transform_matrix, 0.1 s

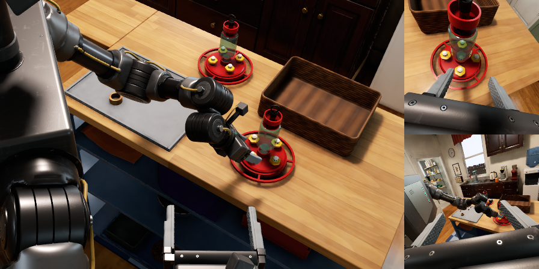R 301 -307 1376, 30 95 -7, 95 -30 -1, 110. L 584 69 1008, 70 9 -71, 13 -99 0, 70. Camera 117 -651 1985, 28 61 -74, 94 -33 7
right matrix: 0.032 0.953 0.302 0.301 0.062 -0.303 0.951 -0.307 0.998 -0.012 -0.069 1.376; gripper: 0.110
left matrix: 0.707 0.129 0.695 0.584 0.095 -0.992 0.088 0.069 0.701 0.004 -0.714 1.008; gripper: 0.070

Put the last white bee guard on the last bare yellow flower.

right matrix: 0.031 0.953 0.303 0.301 0.063 -0.304 0.951 -0.305 0.998 -0.010 -0.070 1.377
left matrix: 0.703 0.138 0.697 0.559 0.096 -0.990 0.100 0.079 0.704 -0.003 -0.710 1.022; gripper: 0.080
